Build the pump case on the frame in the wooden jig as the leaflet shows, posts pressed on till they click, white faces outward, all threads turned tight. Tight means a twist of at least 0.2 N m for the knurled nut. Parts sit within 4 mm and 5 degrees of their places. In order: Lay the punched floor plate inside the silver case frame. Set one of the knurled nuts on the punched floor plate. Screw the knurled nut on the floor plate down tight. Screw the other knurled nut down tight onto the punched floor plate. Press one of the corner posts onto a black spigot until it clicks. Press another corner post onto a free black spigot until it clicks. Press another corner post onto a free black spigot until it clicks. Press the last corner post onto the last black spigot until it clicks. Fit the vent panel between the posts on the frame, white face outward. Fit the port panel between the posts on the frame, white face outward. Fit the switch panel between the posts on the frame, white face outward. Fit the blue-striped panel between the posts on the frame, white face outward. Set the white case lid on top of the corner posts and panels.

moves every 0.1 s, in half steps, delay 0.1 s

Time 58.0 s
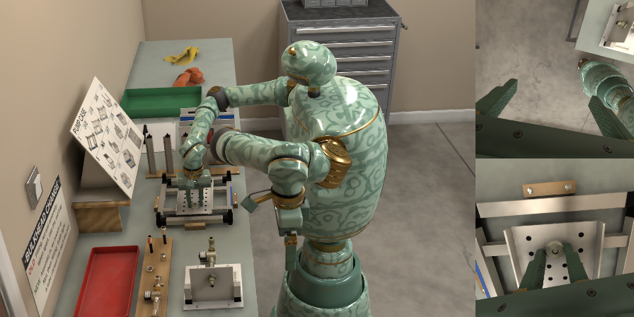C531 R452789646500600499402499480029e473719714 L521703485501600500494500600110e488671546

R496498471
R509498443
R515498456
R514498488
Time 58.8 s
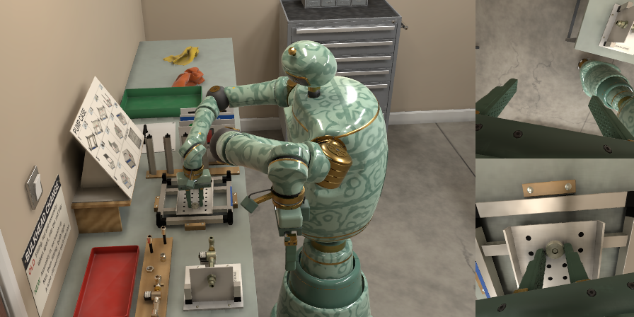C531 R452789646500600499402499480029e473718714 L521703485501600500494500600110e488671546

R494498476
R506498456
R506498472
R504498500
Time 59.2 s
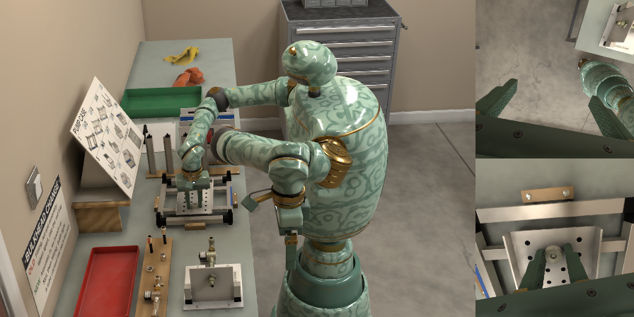C531 R453789641500600499402500480029e472719710 L521703485501600500494500600110e488671546

R501498511
hold
R501500502
hold
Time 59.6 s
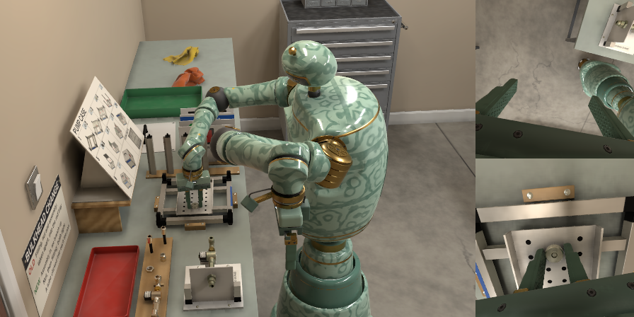C531 R453789642500600499402499480029e472718711 L521703485501600500494500600110e488671546

R501500502500508500489
R501498502499546498500
R500498500499586498500
R500498500499606498500
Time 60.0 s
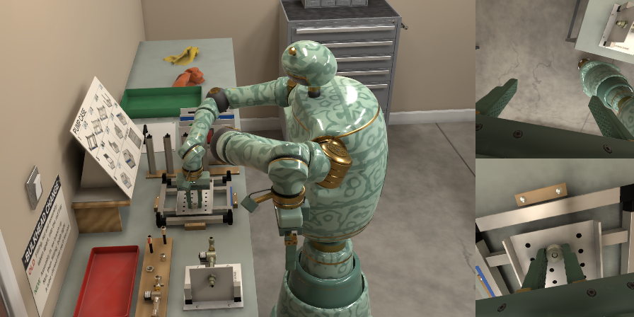C531 R453789642500600499401500511024e473721711 L521703485501600500494500600110e488671546

R500498500498606501500e509532504
R500500500500482500490
hold
hold
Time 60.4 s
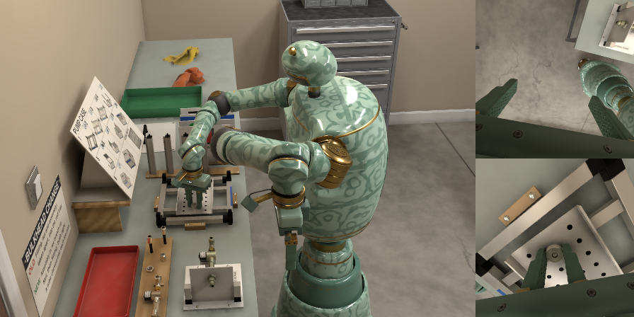C531 R453789642501600499403501524024e473722711 L521703485501600500494500600110e488671546

R501500502501498502490
hold
R501500502500504500500
R501500502500532500500
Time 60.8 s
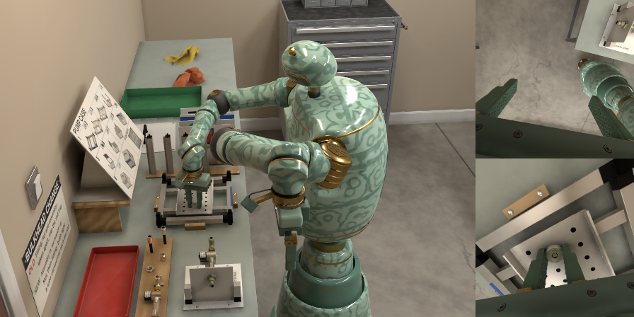C531 R453789642500600499403501523024e473722711 L521703485501600500494500600110e488671546

R501500502500564500500
R501500502500582500500
R502500499499580498500
R500500500499552498500
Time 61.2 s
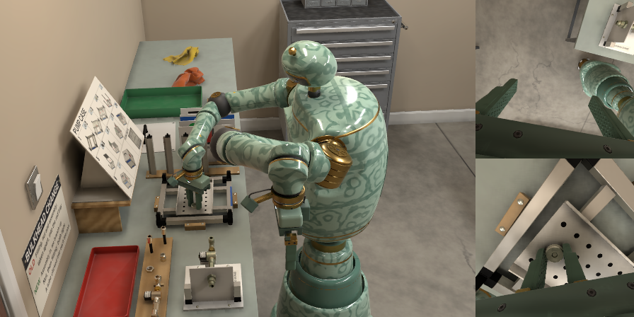C531 R453789642500600499426501567025e474725712 L521703485501600500494500600110e488671546

hold
hold
hold
R500500500500518500500
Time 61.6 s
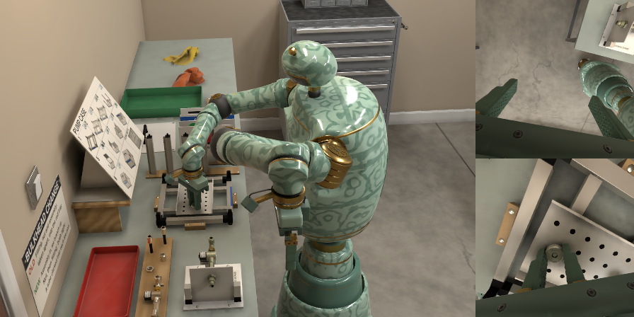C531 R453789642501600499432501573024e474726712 L521703485501600500494500600110e488671546

R500500500500532500500
R500500500500526500500
hold
hold
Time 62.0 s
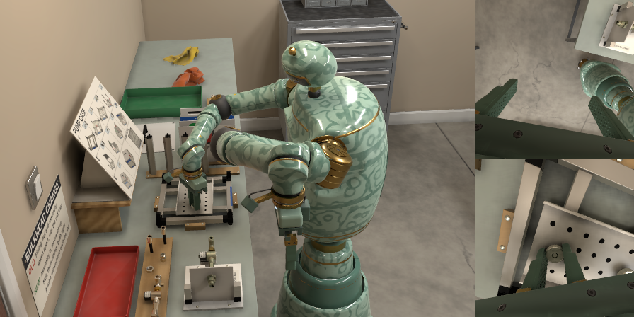C531 R453789642500600499443501582024e474727711 L521703485501600500494500600110e488671546

R503498501500504500514
R503496501
R500494500
R500490500
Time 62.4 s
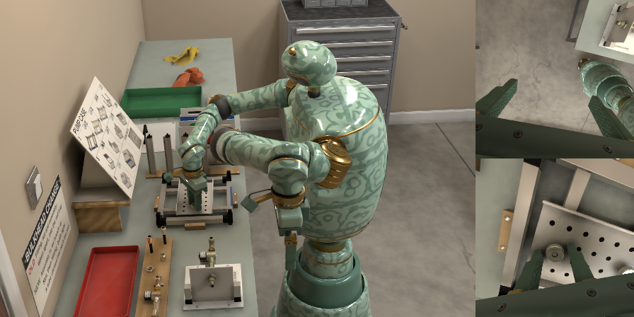C531 R453789642500600499444501583038e474727712 L521703485501600500494500600110e488671546

R501472502
R499450507500502500508
R490434528500506500500
R481428553500512500500
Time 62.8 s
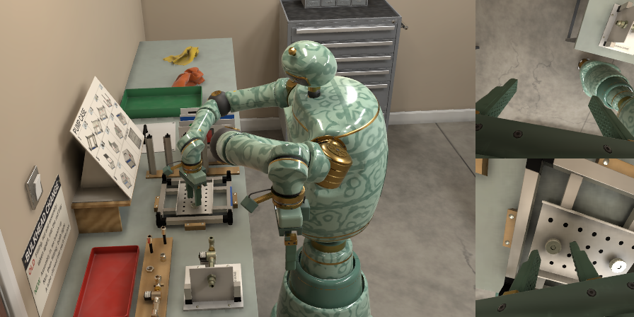C531 R452780644500600499446501584046e474721714 L521703485501600500494500600110e488671546

R471434578500518500500
R465444593500522500500
R464448598500524500500
R464448600502526499500
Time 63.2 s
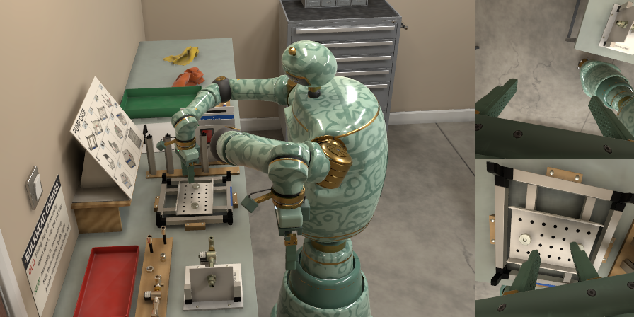C531 R445767663500600499459501591046e478713728 L521703485501600500494500600110e488671546

R467448601502526499500
R472448601500524500500
R478448604500524500500
R485448605503524501500
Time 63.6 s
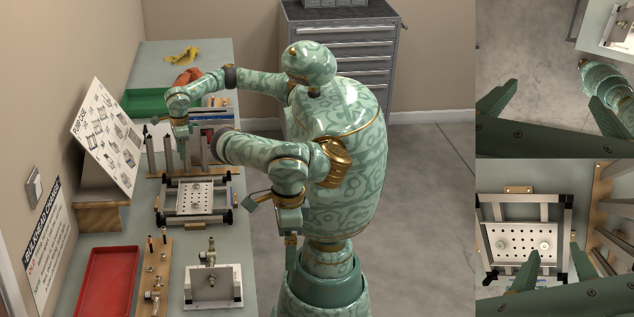C531 R438756684500600499476501597046e485706741 L521703485501600500494500600110e488671546

R494448605502524499500
R500452599502522499500
R504462584502518499500
R506472563502514499500
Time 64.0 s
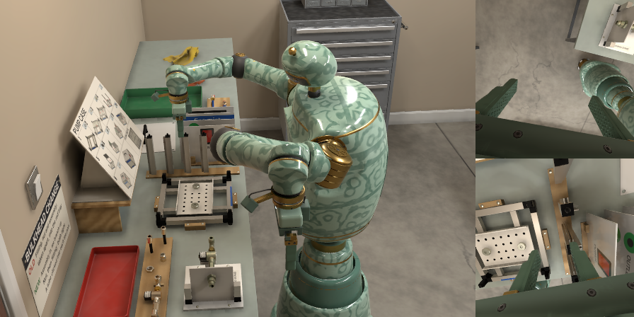C531 R438746705500600499492501600046e494701750 L521703485501600500494500600110e488671546

R506484533500508500500
hold
R500498500
hold
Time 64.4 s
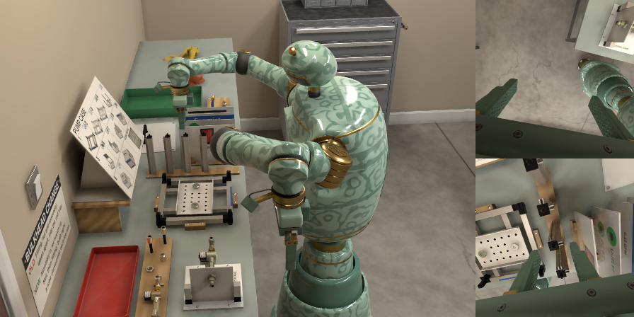C531 R438744709500600499496501600046e496700752 L521703485501600500494500600110e488671546

R500502500
R504520500
R509540500502498499500
R512552501
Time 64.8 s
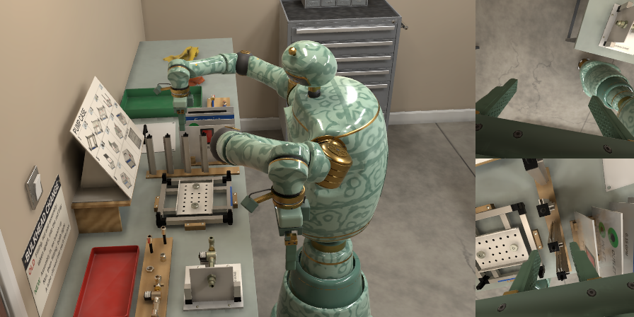C531 R439749709500600500495500600046e497702753 L521703485501600500494500600110e488671546

R507556501
R504558500
R503558501
R503552501
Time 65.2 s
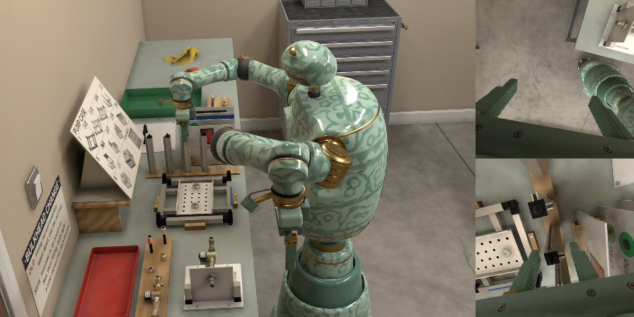C531 R440761709501600500495500600046e498707753 L521703485501600500494500600110e488671546

R502540499
R502524499
hold
hold
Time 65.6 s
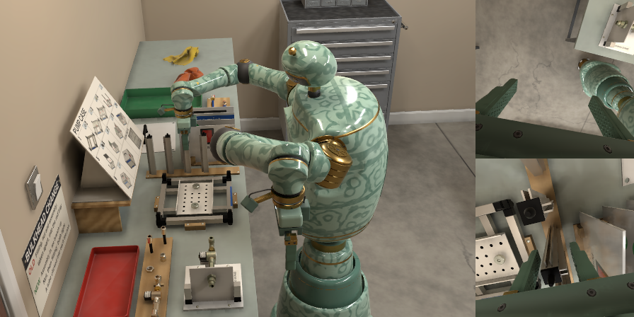C531 R440767709501600500495500600046e498710753 L521703485501600500494500600110e488671546

R500498500500500500460
R500498500500500500460
R500498500500500500460
hold
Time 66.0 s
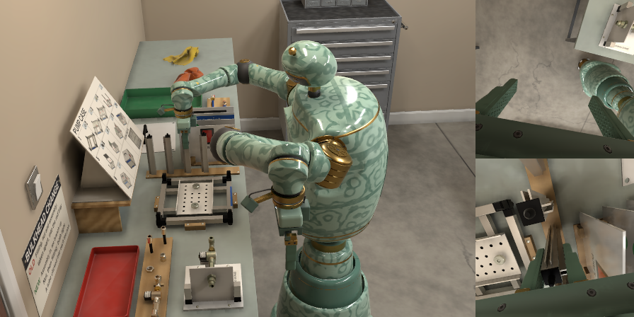C531 R440767709501600500495500600027e498710753 L521703485501600500494500600110e488671546

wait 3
R502478499
R502456499
R500438496500502500500
R500430487500508500500
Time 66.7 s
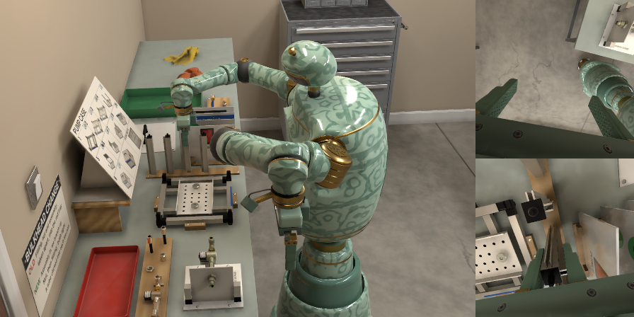C531 R440761709500600500495500600027e497707753 L521703485501600500494500600110e488671546

R494438458500522500500
R487454428500538500500
R482476406500550500500
R482490397498556501500
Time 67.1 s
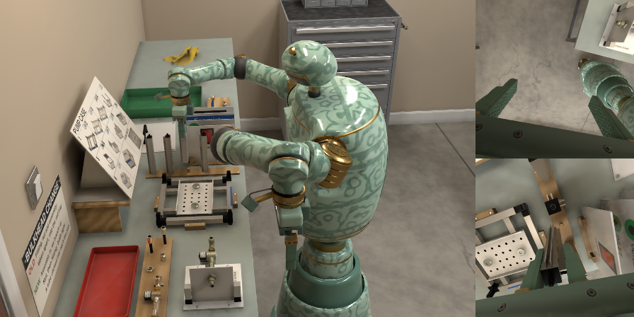C531 R438750698500600500515500599027e489703745 L521703485501600500494500600110e488671546

R482498392498560501500e443522426
R482500392498560501500
R481500390498558501500
R481498390498558501500
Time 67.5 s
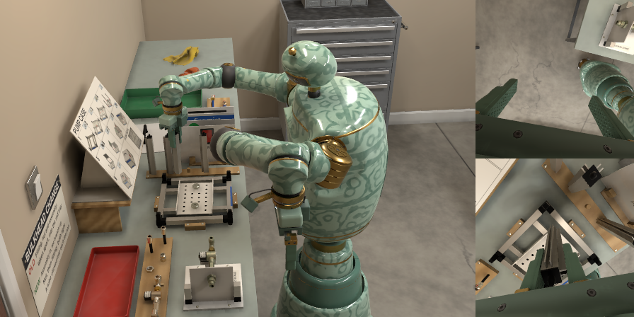C531 R434749675501600500555500583027e477707729 L521703485501600500494500600110e488671546

R482498392501560502500
R482500392501560502500e469498403
R482500392498560501500e475492400
R480500393498558501500e483488398
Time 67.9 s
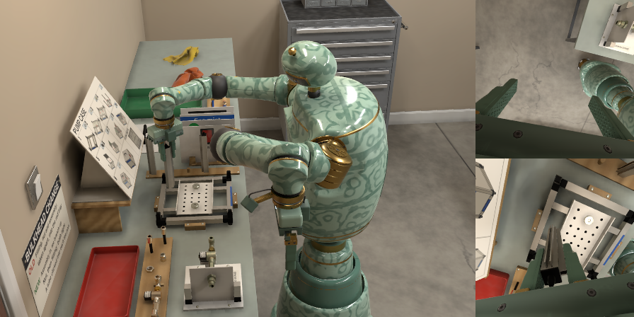C531 R430749652501600501585499552027e470707708 L521703485501600500494500600110e488671546

R480498398499556503500
R483496403499552503500
R487498423499544503500e504486417
R490498447498530501500
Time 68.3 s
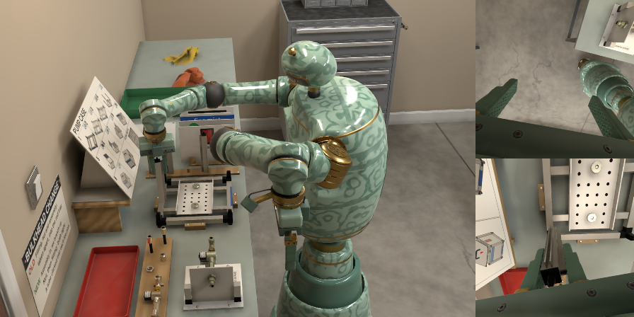C531 R426749631501600501599499515027e469704686 L521703485501600500494500600110e488671546

R493498474498516501500
hold
hold
hold
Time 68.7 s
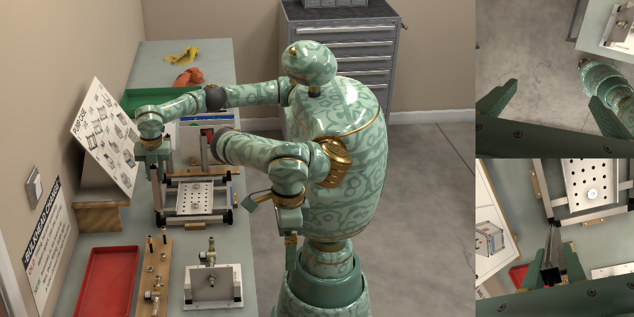C531 R425750626500600500600500504027e469704682 L521703485501600500494500600110e488671546

R497510504
R497524506499500498500
R497530506
R499530503
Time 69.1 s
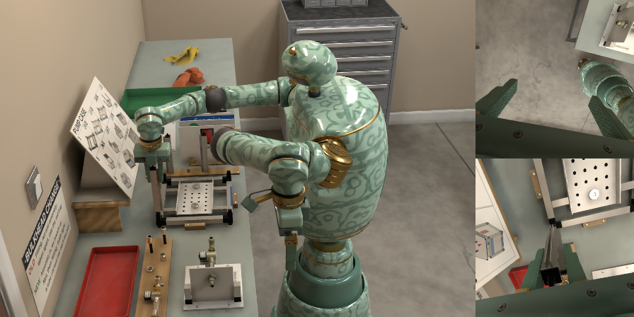C531 R424753626501600500600499504027e469706682 L521703485501600500494500600110e488671546

R501532502
R500532500
R500532500
R500530500
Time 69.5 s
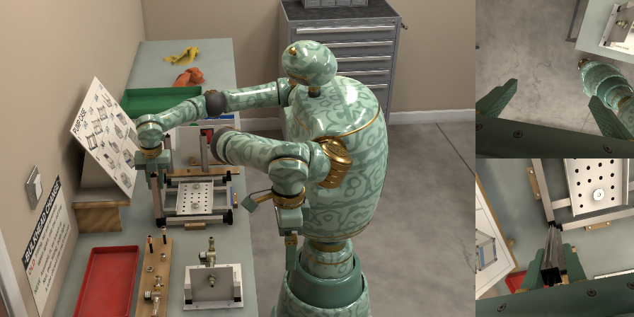C531 R424760627501600500600499504027e470710683 L521703485501600500494500600110e488671546

R501520502
hold
hold
hold
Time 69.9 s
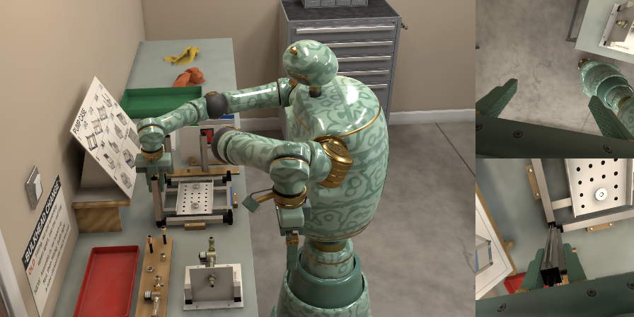C531 R424761627500600500600500504027e470711683 L522703485500600500494500600110e488671546

R500522500
R500526500
hold
hold
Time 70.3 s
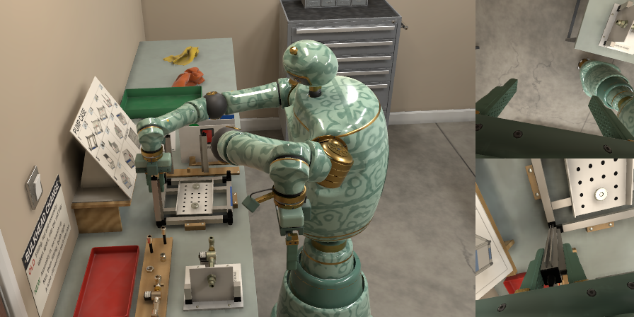C531 R424761626500600500600500505027e470711682 L522703485500600500494500600110e488671546

hold
hold
R499522503500500500519
R500520504
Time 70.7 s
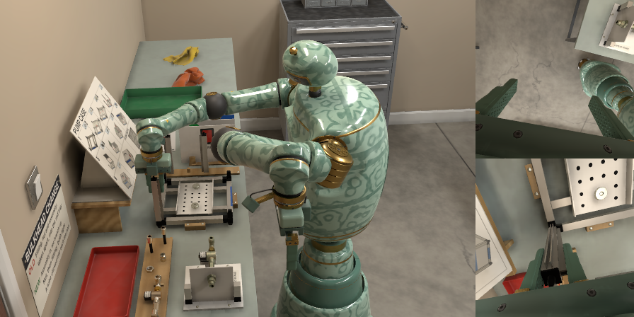C531 R424761626501600500600499505028e470711682 L522703485501600500494500600110e488671546

R499506503
R500486500
R502470499
R502452499
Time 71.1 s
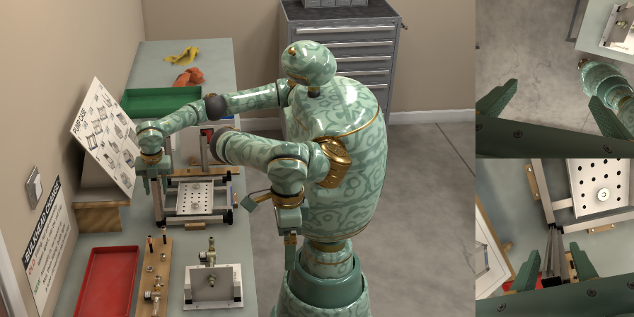C531 R424763627501600500600499505046e470711683 L521703485501600500494500600110e488671546

R500426500
R500406504500502500500
R498406526500514500500
R492424554500528500500
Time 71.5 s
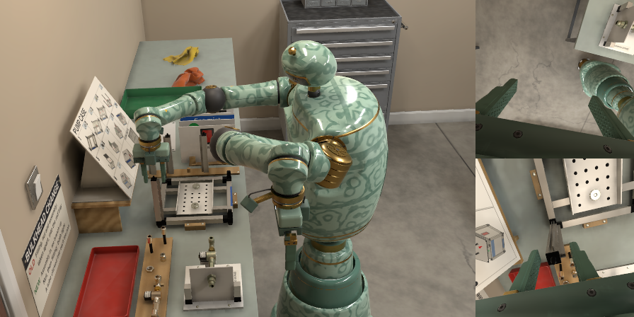C531 R424746627501600500600499503046e469700684 L521703485501600500494500600110e488671546

R487462583500544500500
R482492602500556500500
R482508611499560498500
R483508610500562500500
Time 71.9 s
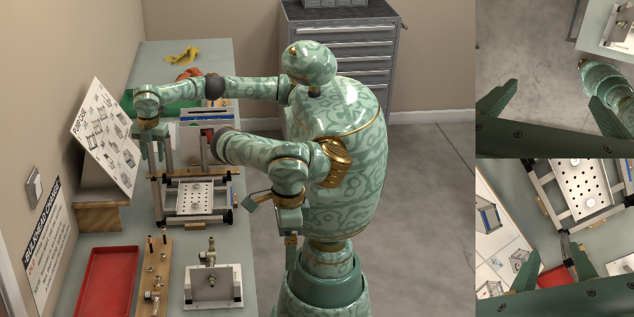C531 R420740645500600499595500469046e469699700 L521703485501600500494500600110e488671546

R483508610500562500500
R482508611500560500500
R483508613500560500500
R482506611500562500500
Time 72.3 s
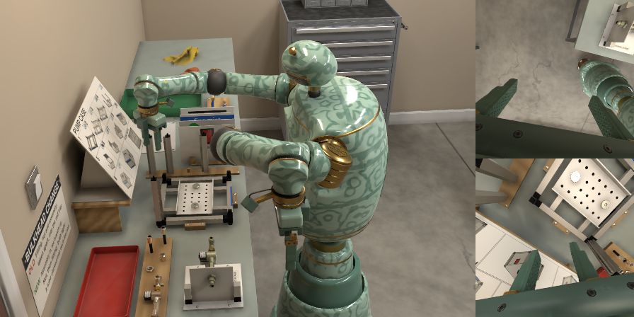C531 R417741669500600499572499431046e472702716 L521703485501600500494500600110e488671546

R483508610502562499500
R483508609502560499500
R482506607500558500500
R484506599500554500500
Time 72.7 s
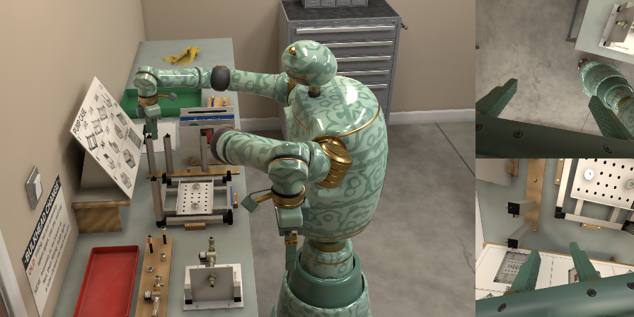C531 R413743692500600500535500406046e476703726 L521703485501600500494500600110e488671546

R487506579500544500500
R491504557501530502500
R497502529501516502500
R500500509
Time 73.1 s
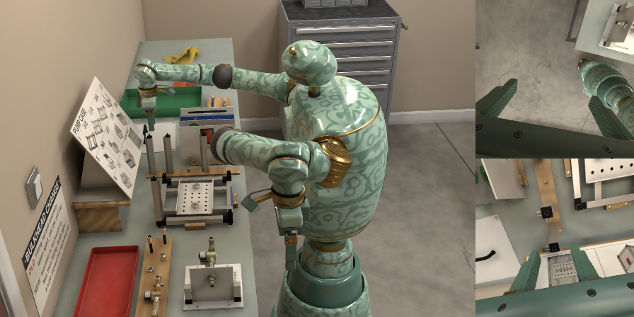C531 R410744707500600500507500400046e478704730 L521703485501600500494500600110e488671546

hold
hold
hold
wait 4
R492518497501500497500
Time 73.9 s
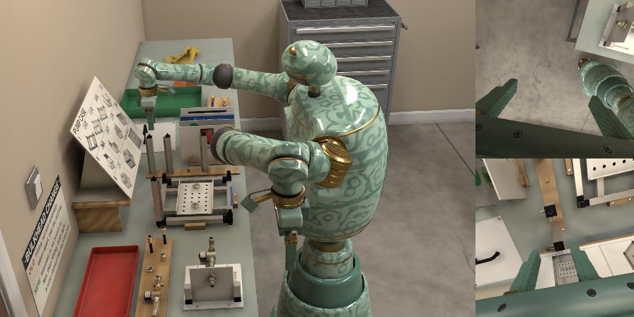C531 R410744708500600500506500400046e478704730 L521703485501600500494500600110e488671546

R485538497
R484554495501502497500
R486560499
R493562499
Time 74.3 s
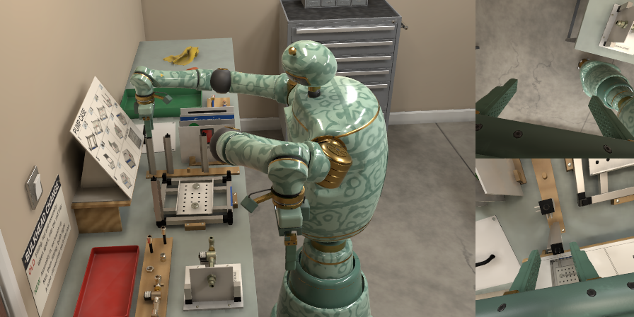C531 R407755707502600500505500400046e476709725 L521703485501600500494500600110e488671546

R498560501500500500500
R500552500
R500542500
R502524499
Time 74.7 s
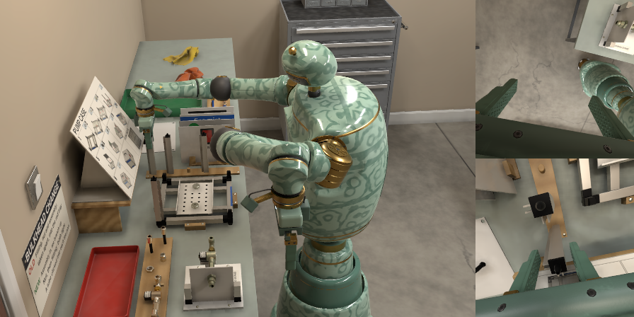C531 R407766707502600500505500400046e476715724 L521703485501600500494500600110e488671546

hold
hold
hold
R500498500500500500460
R500500500500500500460
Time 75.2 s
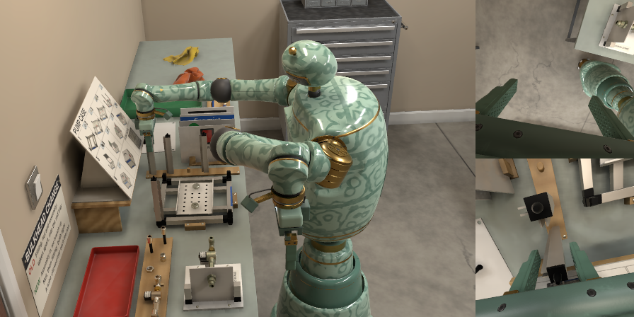C531 R407767707502600500505500400046e476715724 L521703485501600500494500600110e488671546

R500500500500500500463
hold
hold
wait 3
R501478502
